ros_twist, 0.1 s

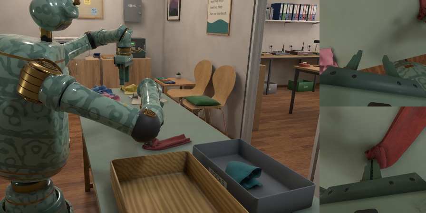R 454 -80 22, -1 2 -100, 82 -57 -2, 3. L 419 206 212, 1 0 -100, -50 -87 -1, 60. Base. Camera 162 -1093 469, 30 91 -28, 95 -31 2

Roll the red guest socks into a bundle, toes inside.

right_twist: {linear: {x: 0.017, y: -0.019, z: 0.069}, angular: {x: 0.16, y: 0.12, z: 0.26}}
right_gripper: {position: 0.000}
left_twist: {linear: {x: 0.000, y: 0.000, z: 0.000}, angular: {x: 0.00, y: 0.00, z: 0.00}}
left_gripper: {position: 0.060}
cmd_vel: {linear: {x: 0.000, y: 0.000}, angular: {z: 0.00}}
